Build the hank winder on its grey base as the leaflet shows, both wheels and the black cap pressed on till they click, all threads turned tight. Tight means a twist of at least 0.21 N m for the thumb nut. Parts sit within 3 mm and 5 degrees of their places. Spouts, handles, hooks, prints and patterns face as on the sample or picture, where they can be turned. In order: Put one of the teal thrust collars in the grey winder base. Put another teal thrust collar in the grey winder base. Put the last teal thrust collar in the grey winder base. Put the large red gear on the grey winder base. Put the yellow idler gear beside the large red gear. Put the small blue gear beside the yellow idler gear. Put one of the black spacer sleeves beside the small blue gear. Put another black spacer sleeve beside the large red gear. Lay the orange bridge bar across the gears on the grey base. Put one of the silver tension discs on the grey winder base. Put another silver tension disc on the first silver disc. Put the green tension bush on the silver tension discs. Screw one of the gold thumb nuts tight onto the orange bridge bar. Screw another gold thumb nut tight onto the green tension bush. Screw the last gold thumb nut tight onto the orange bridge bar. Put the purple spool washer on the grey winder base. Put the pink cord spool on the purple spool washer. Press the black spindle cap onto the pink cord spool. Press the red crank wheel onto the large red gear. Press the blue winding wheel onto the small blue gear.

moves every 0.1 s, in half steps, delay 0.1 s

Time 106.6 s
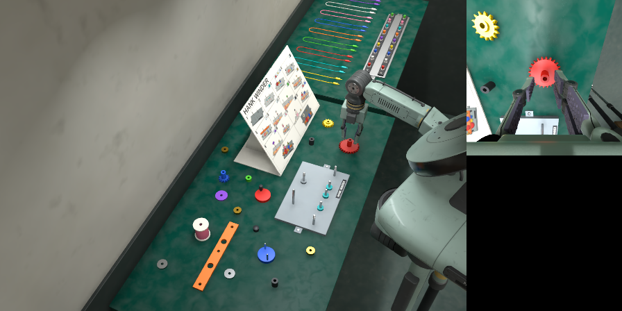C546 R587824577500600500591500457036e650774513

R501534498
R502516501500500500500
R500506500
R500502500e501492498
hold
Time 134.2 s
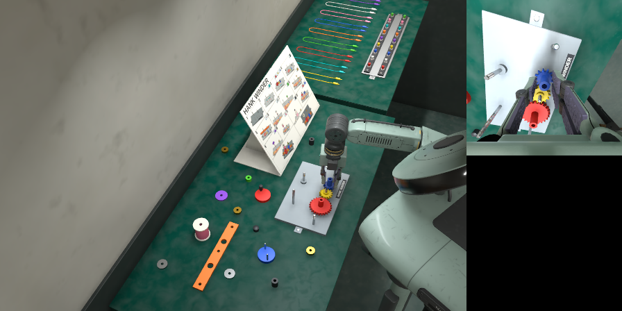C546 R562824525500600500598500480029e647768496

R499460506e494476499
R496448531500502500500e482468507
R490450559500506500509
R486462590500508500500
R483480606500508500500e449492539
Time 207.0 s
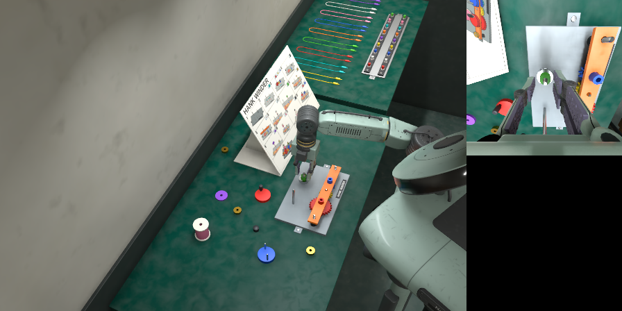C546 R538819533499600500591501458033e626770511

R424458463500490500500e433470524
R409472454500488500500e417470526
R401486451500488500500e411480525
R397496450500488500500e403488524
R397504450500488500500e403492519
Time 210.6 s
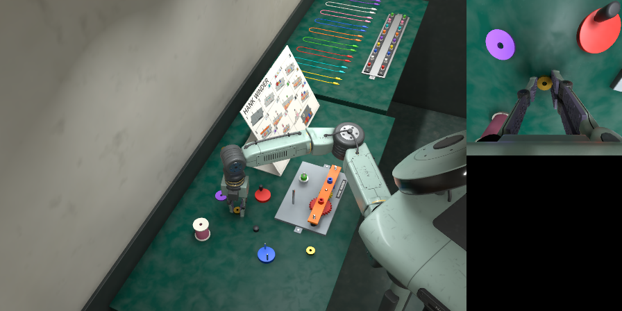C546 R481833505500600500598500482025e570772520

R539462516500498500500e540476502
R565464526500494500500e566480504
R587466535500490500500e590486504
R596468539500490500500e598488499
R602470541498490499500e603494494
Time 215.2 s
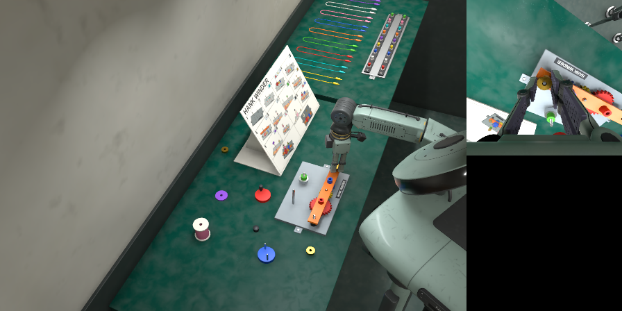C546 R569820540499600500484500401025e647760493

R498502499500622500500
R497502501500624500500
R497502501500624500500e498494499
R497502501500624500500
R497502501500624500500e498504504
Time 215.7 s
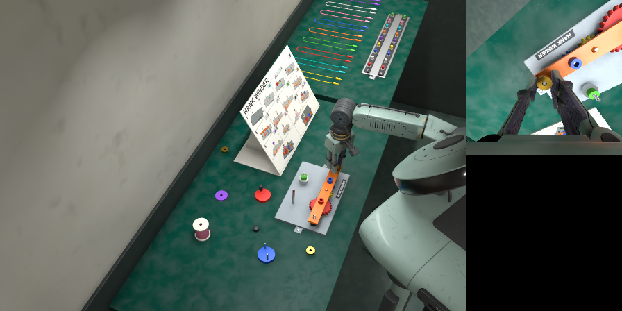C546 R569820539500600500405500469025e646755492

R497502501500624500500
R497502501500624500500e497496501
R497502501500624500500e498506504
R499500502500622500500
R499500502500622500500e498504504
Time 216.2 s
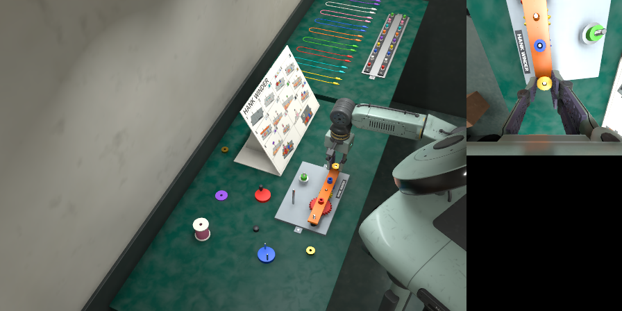C546 R568820539500600500429500571025e645755492

R499500502500622500500e498506504
R499500502500616500500
R499500502500576500500
R499500502500530500500
hold
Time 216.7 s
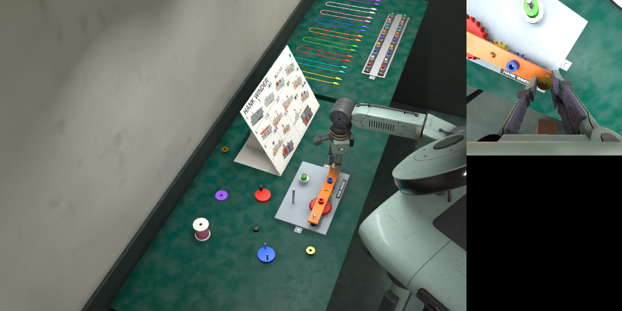C546 R568820539500600500499500600025e645754492

hold
R502502501500500500510
R502502501500492500500
R500502500500450500500
R500500500500406500500e506526507
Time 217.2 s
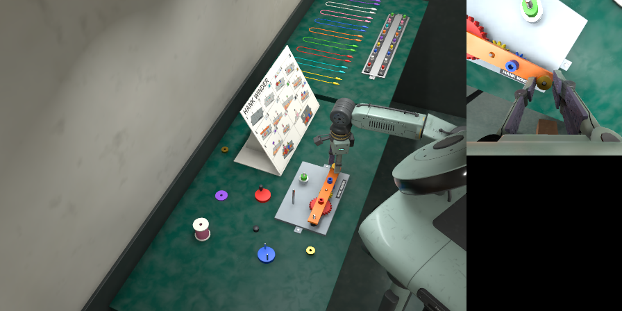C546 R568820539500600500486500599035e646756493

R500500500500382500500
R500500500500380500500e506530507
R500502500500378500500
R500500500500376500500e504530506
R500500500500376500500
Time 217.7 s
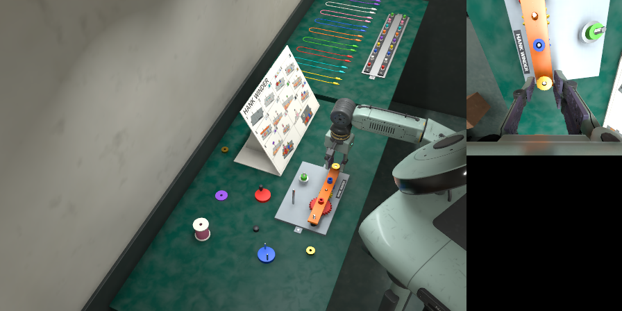C546 R568821539500600500406500535035e647764494

R500500500500376500500e499524506
R500500500500378500500
R500500500500378500500e500520504
R500500500500380500500
R500500500501380498500
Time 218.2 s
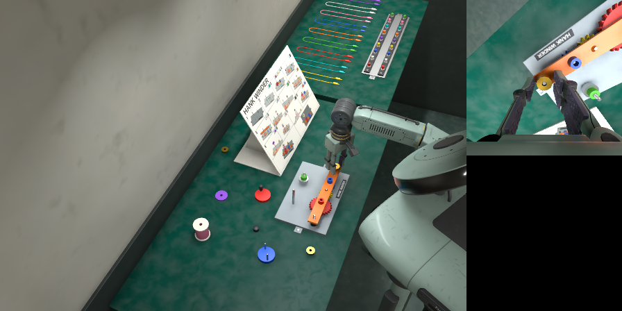C546 R569820539500600500426500433035e647771496

R498502499500376500500e500522504
R497500501500376500500
R500500500500378500500e496512505
R500500500500378500500e502484496
R502500501500380500500e502484496
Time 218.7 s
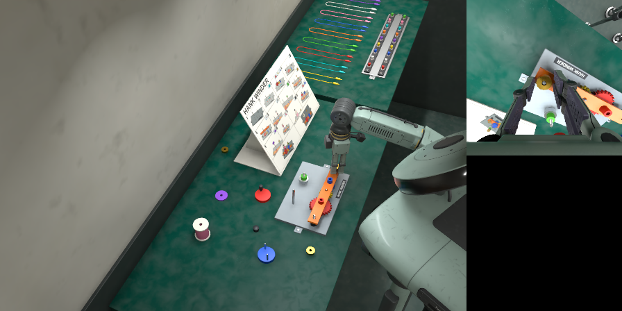C546 R568821539500600499527500404035e647774497

R502498501502380501500
R500502500500378500500e501520503
R500502500500378500500e501492498
R500500500500376500500e499480497
R500498500500378500500e500498500
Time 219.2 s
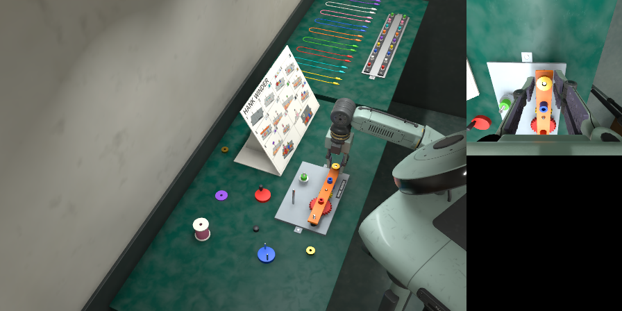C546 R568821539500600500598500478035e647773497

R500500500500376500500e498514504
R500500500500384500465
R500500500500410500500e502514501
R500500500500444500500
R500500500500474500500
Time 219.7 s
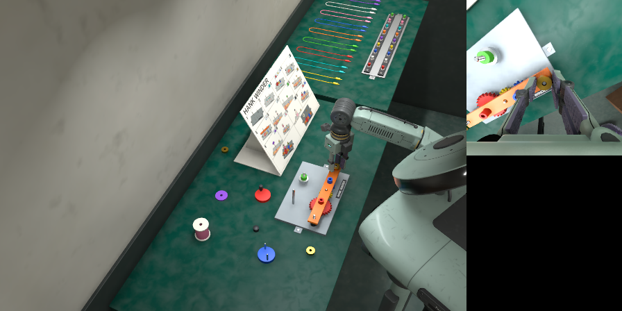C546 R568821539500600500579500561026e647776497

hold
hold
R500500500500550500500
R500500500500600500500e502482496
R500500500500622500500
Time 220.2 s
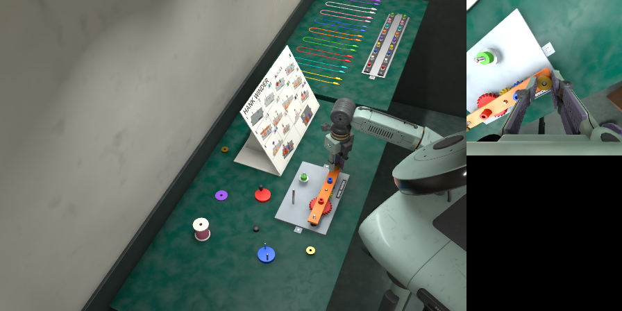C546 R568821539500600500594500534025e647775497

R500500500500622500500e502476494
R500500500500624500500
R500500500500628500500e501472494
R500500500500628500500
R500500500500626500500e501468492
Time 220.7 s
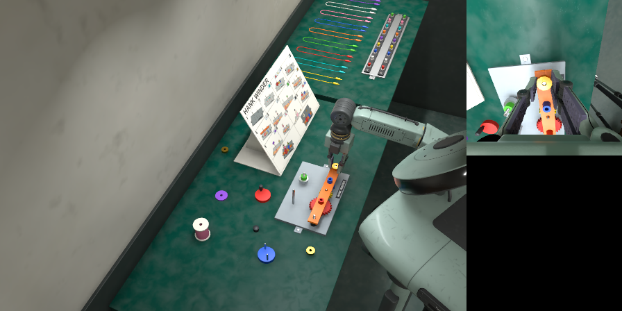C546 R568821539500600500571500430025e647769496

R500500500500624500500
R500500500500626500500e499470493
R500500500500626500500
R500500500500624500500e497468492
R500500500500628500500
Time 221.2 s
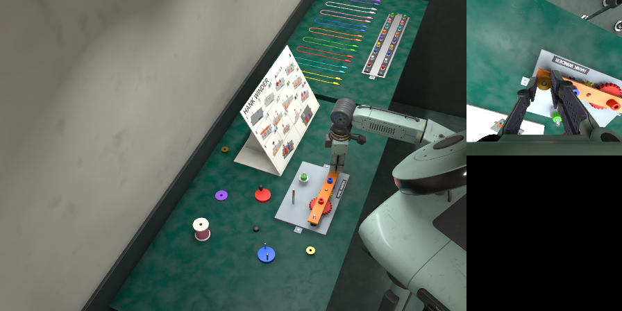C546 R568821539500600500468500405025e647762494

R500500500500624500500e495464491
R500500500500626500500
R500500500500626500500e495480496
R500498500500626500500e498494499
R500498500500624500500
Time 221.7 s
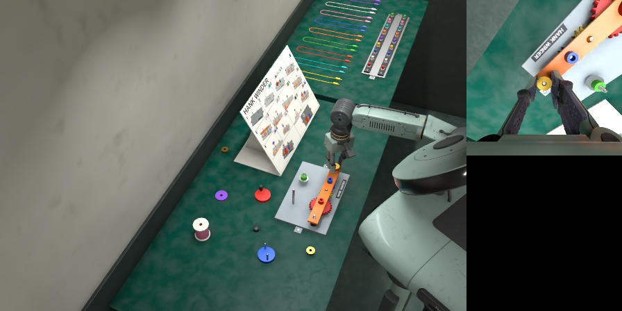C546 R568821539500600500401500486025e646756492

R500498500500626500500e502504501
R500498500500624500500
R500498500500624500500e500498500
R500498500500628500500e500500500
R500498500500626500500
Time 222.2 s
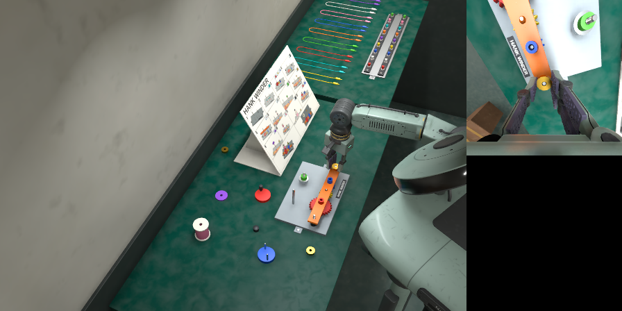C546 R568821539500600500445500584025e646755493

R500498500500618500500
R500498500500574500500
R500498500500530500500
hold
hold
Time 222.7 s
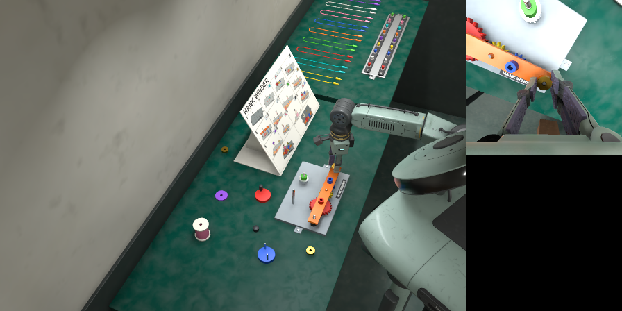C546 R568821539500600500499500600025e645753492

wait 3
R500496500
hold
hold
R500496500500500500510
R500498500500492500500
R500498500500450500500e504508502
R500502500500406500500
R500502500500382500500e508532508
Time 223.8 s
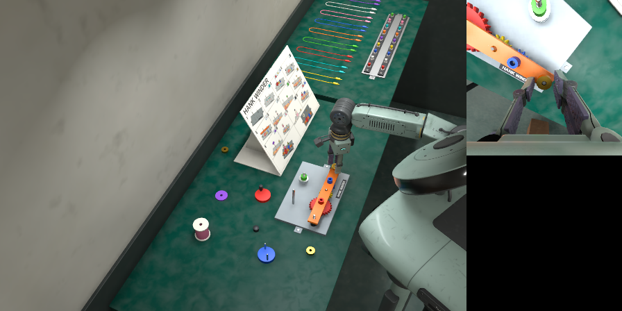C546 R568820540500600500466500594035e646755492

R501502498500378500500
R500500500500378500500e506532507
R500500500500378500500
R500500500500380500500e501528507
R500500500500380500500
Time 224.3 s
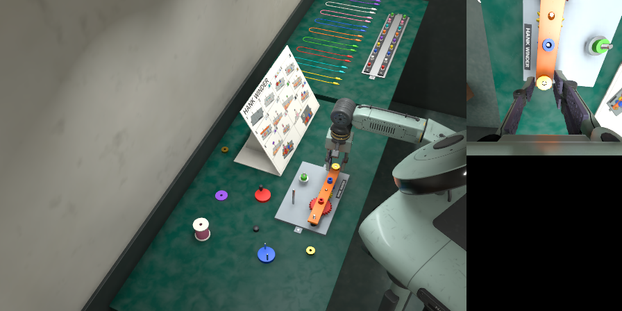C546 R568821539500600500400500502035e647764494

R500500500501378498500e501528507
R500500500500378500500e499524506
R500500500500376500500
R500500500500380500500e499526506
R500500500500380500500
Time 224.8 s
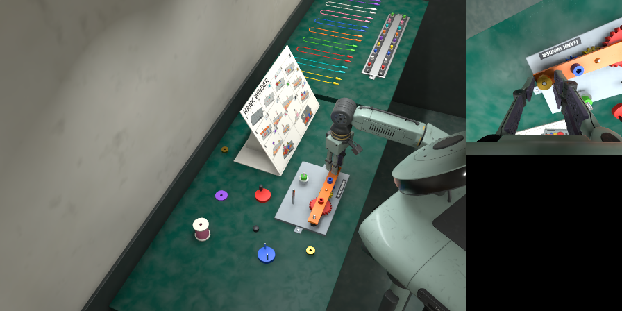C546 R569820539500600500451500413035e647771496

R498500499500376500500e498518506
R500500500500376500500
R500500500501378498500e498512504
R500500500500380500500e498486499
R500500500500378500500e502482496
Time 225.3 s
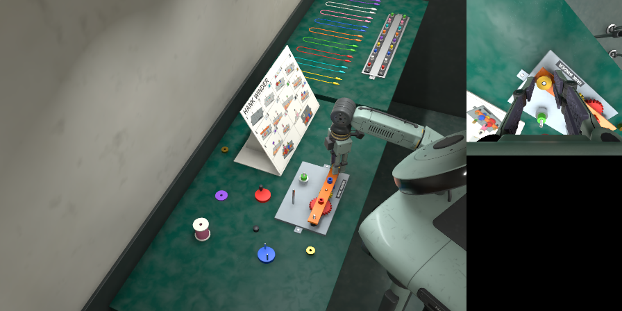C546 R568821539500600499546500411035e647774497

R502500501502376501500
R500502500502376501500e502518501
R500500500500376500500e500502500
R500500500500376500500e499480497
R500500500500378500500
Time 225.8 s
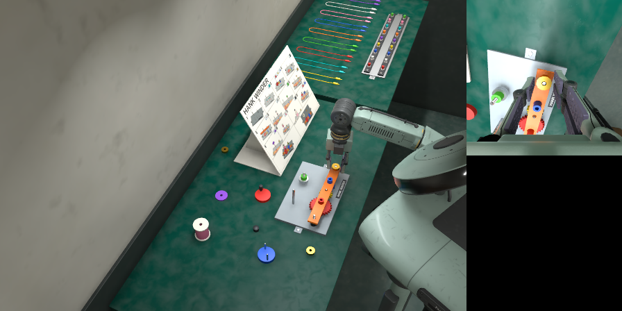C546 R568821539500600500600500501035e647773497

R500500500500384500465e499508502
R498500499500412500500
R500500500500442500500
R500500500500474500500
hold
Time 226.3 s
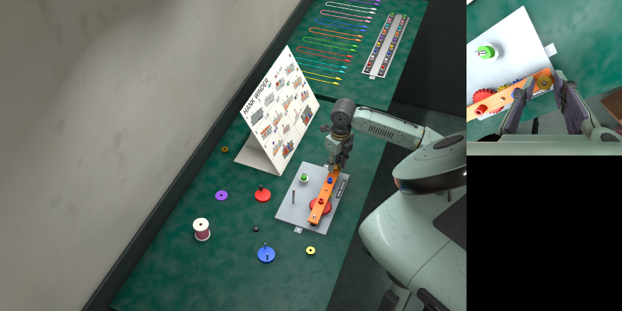C546 R568821539500600500577500564035e647776497

hold
R500500500500500500500
hold
hold
hold
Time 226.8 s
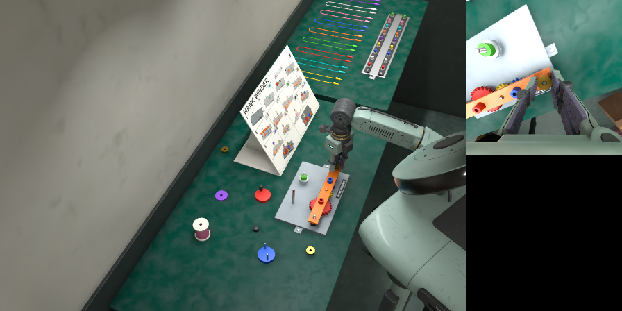C546 R568821539500600500577500564025e647776497

hold
R500500500500550500500e502484496
R500500500500600500500
R500500500500622500500e500474496
R500500500500624500500
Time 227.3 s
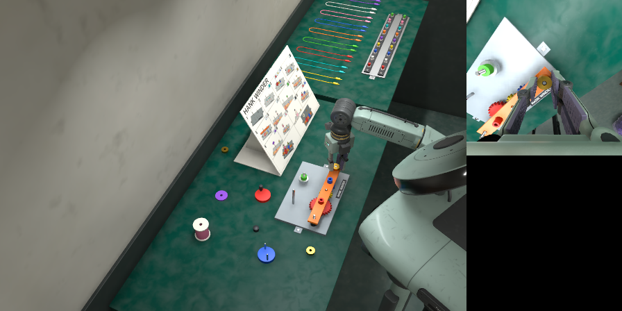C546 R568821539500600500599500514025e647773496

R500500500500626500500e497474497
R500500500500624500500
R502500501500624500500e501470492
R502500501500626500500
R500500500500628500500e499468493
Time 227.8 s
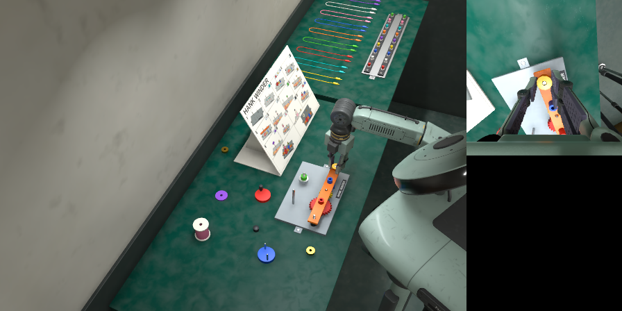C546 R568821539500600500556500417025e647766495

R500500500498628499500
R501498498500626500500e497468492
R501498498500628500500e496462490
R501498498500624500500
R501498498498624499500e492464492
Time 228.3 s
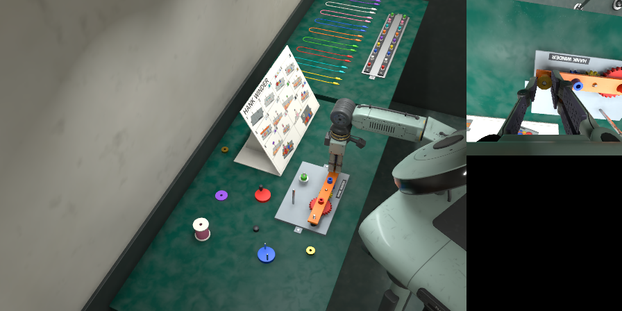C546 R568821540500600501448500415025e646758493

R501498498500624500500e497486497
R501498498500626500500
R501498498499626502500
R501498498499626502500e502506501
R501498498499624502500
